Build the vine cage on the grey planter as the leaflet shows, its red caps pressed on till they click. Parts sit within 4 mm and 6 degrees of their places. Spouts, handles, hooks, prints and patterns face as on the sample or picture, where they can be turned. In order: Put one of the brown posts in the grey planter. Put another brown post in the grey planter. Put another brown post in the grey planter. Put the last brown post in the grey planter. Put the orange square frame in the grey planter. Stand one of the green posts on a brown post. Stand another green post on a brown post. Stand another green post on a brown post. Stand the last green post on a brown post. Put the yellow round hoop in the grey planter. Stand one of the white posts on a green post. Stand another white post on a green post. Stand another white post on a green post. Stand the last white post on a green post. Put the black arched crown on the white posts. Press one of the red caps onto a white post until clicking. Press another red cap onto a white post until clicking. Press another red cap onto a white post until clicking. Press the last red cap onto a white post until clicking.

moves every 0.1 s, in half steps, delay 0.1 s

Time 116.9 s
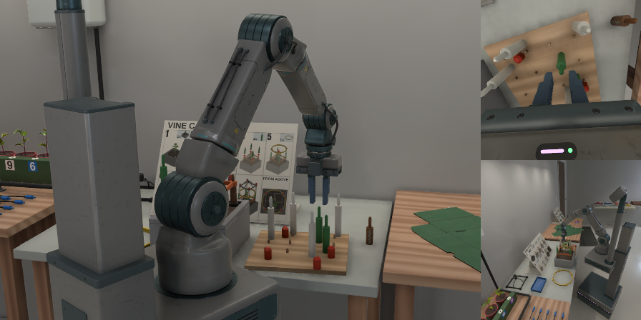C513 R548622632500600501592500460024e512510572

R499538502
R498534499
R498528499
R500516500
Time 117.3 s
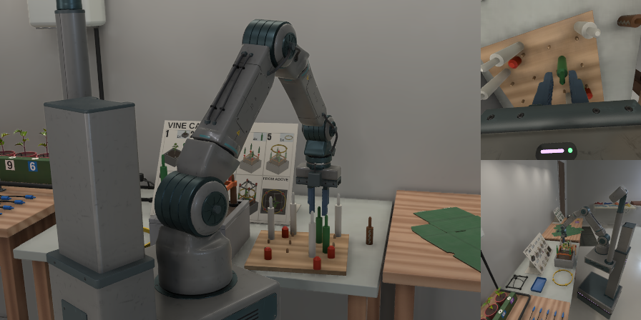C513 R548630632500600500592500460024e515513575

R500508500
hold
R500502500
R500500500500500500476
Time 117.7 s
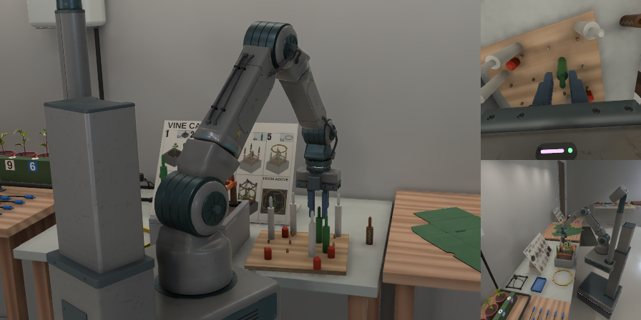C513 R548632632500600500592500460024e515514576

hold
hold
hold
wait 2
R501486498
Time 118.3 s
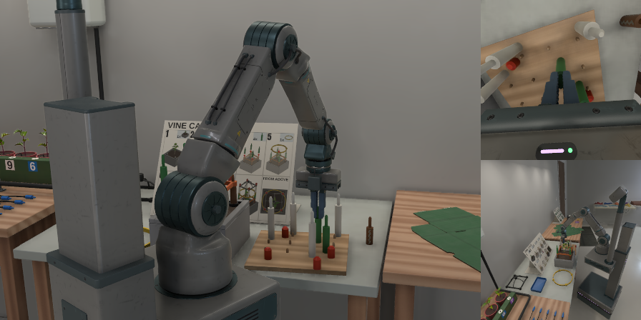C513 R548632632500600500592500460007e515514576

R498470499
R483444496
R462426491
R436416483
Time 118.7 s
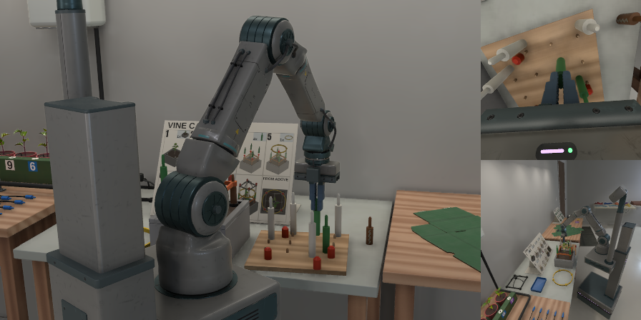C513 R546624632500600501592500460007e513511573

R419416476497500501500
R407420473497498501500
R403424472
R400428473
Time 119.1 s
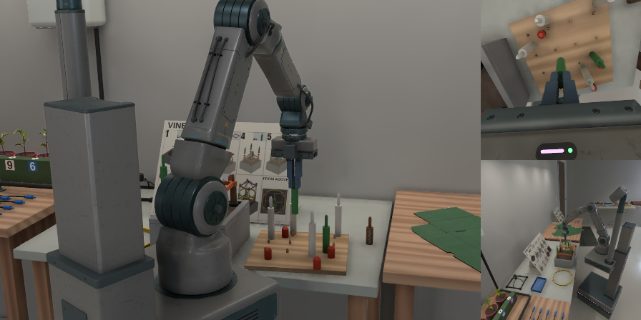C513 R530607627500600500592500461007e500500563

R400430473
R398434472500498500500
R397434471
R395436469499498502500
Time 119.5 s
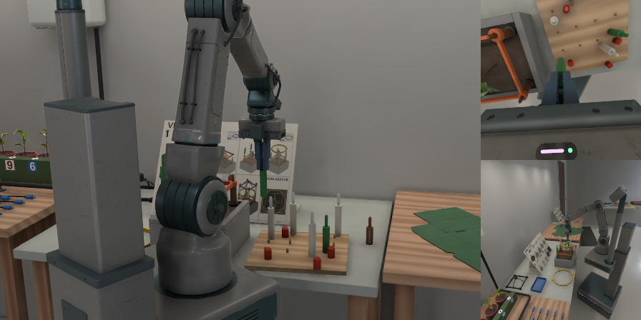C513 R512595623501600500592499461007e487493550

R397440471499498502500
R403446472
R413454475
R436470483
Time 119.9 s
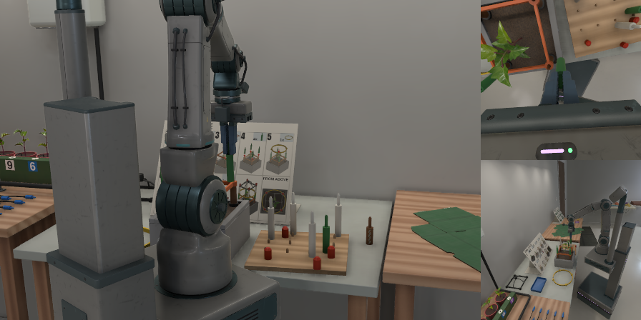C513 R488582616501600500593500462007e476490537

R461486490
R481496496
hold
hold
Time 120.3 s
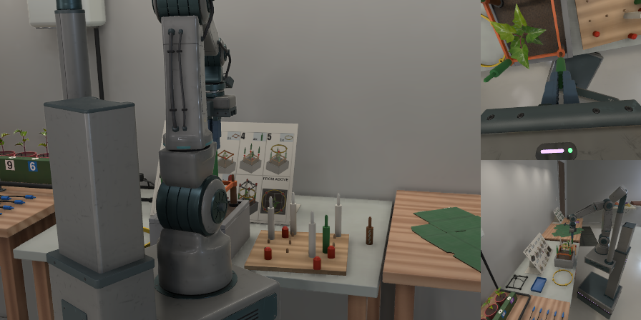C513 R481579614500600500593500462007e473489532

hold
hold
R502514501
R502528501
R502538501
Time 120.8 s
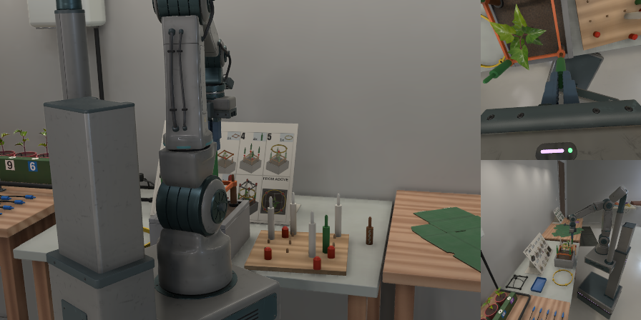C513 R481580615500600500593500462007e473489533

R500538500
R500538500
R501536498
R500534500
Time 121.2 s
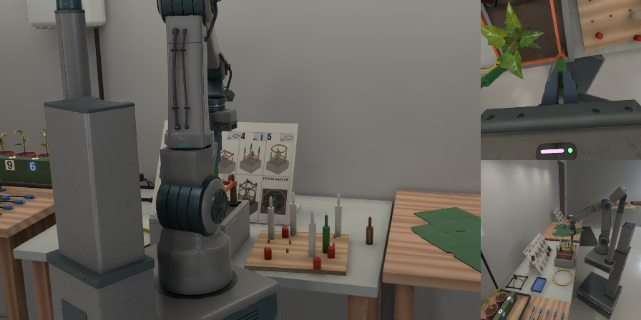C513 R481587615500600500593500462007e475489536

R500530500
R500528500
R500520500
R501510498
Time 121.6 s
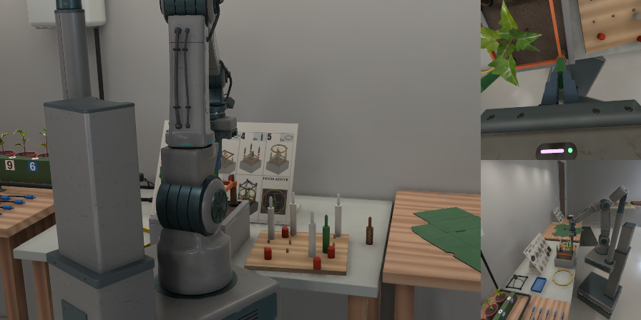C513 R481592615500600500593500462007e476490539

R500500500
R500498500
hold
hold
R500498500500498500518
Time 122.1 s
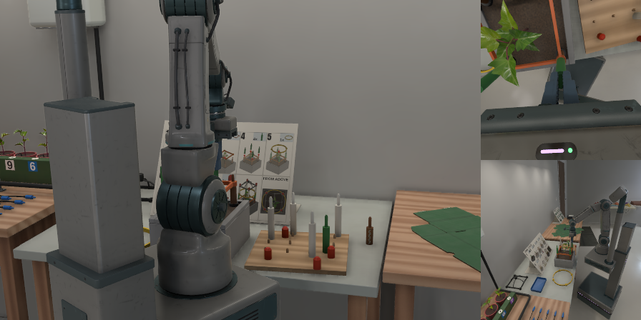C513 R481592615500600500593500462007e476490538

hold
R500498500500500500500
hold
R501492498
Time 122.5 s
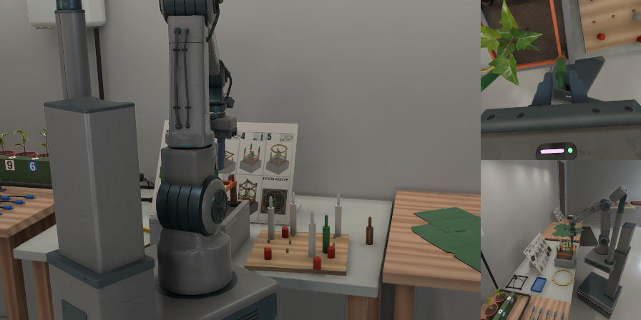C513 R481592615500600500593500463025e476490538

R501478498
R504458501
R510440500
R538450502
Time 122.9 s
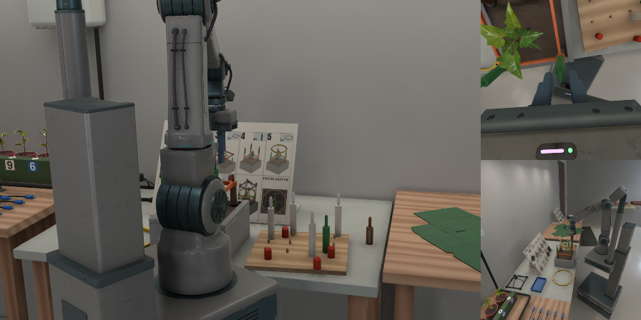C513 R482586615500600500593500463025e475489536

R575486503
R606526507
R618548508500502500500
R619556506
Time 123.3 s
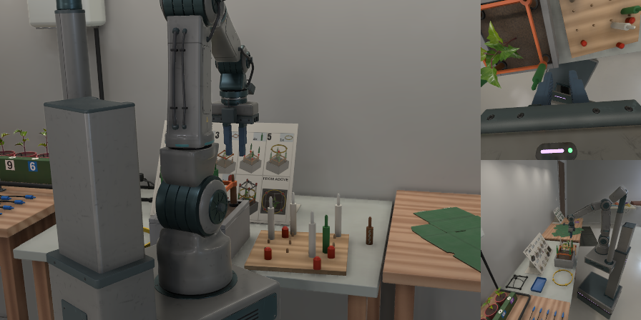C513 R498585615500600500593500462025e477489537

R619560504500502500500
R617564502
R614568500501502498500
R610572498501502498500
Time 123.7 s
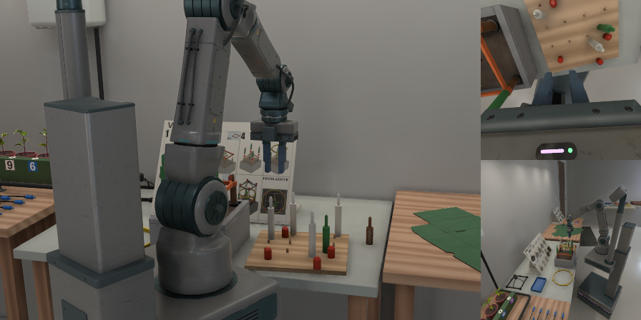C513 R521597616499600500592501461025e487492547

R609574500
R603576498
R592576497501502498500
R567566497
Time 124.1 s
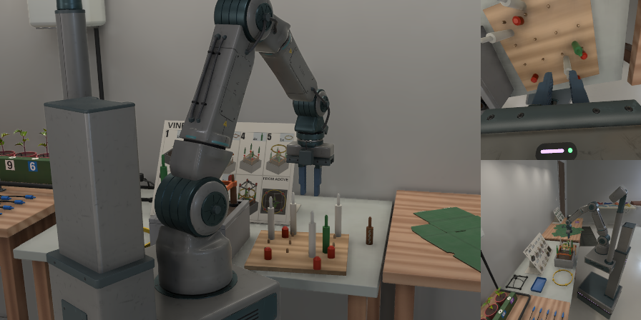C513 R543612615499600500592501460025e501498558

R540548498
R517528500
R506512499
hold
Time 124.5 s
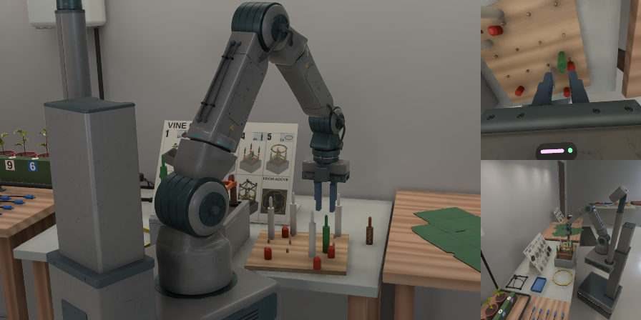C513 R550621615500600500592500460025e510504563

hold
hold
R499512502
R499524502
R500534500
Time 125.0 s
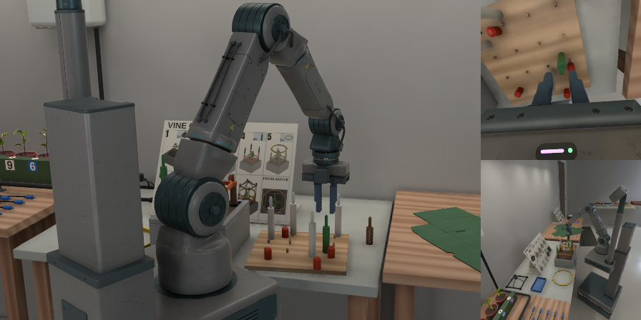C513 R550623615500600500592500460025e510504563

R500536500
R500534500
R500528500
R500518500
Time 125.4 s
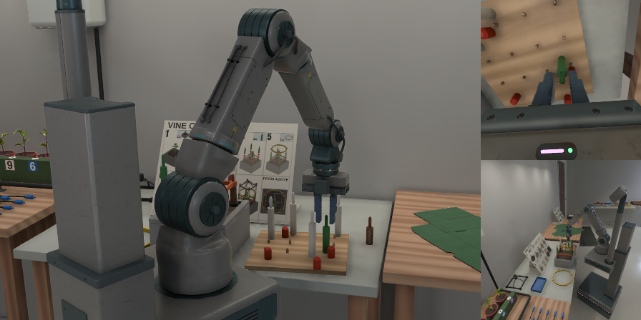C513 R550629615500600500592500460025e513507567

R500508500
hold
hold
R500500500500500500476
hold
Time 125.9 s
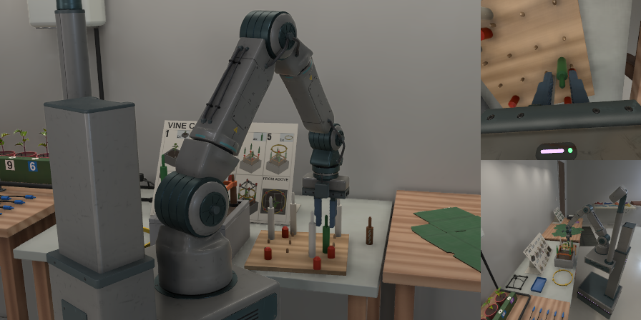C513 R550632615500600500592500460025e514508568

hold
hold
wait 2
R498484499
R496464499
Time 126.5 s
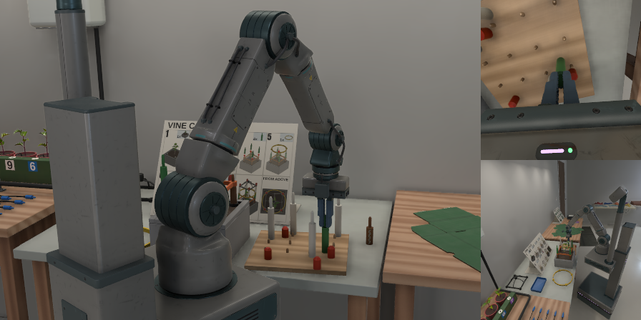C513 R550632615500600500592500460007e514508568

R479434510
R457414524
R431404538
R415406546499502502500
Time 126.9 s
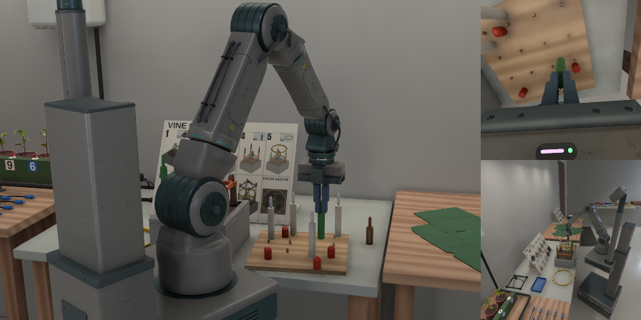C513 R546620617500600500592500460007e507503563

R405412551
R401418553499502502500
R399422552500502500500
R398424554
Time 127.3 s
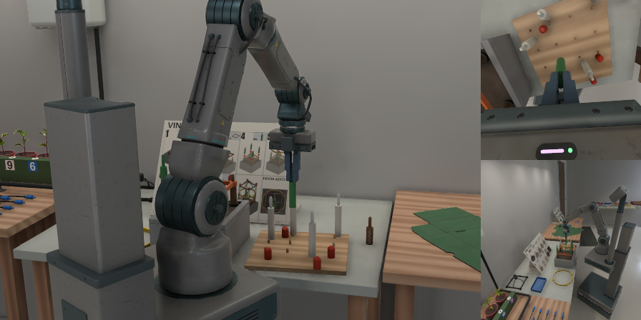C513 R531604626500600500591500459007e495497560

R396428557500502500500
R396432557
R400438555
R408444549502502501500
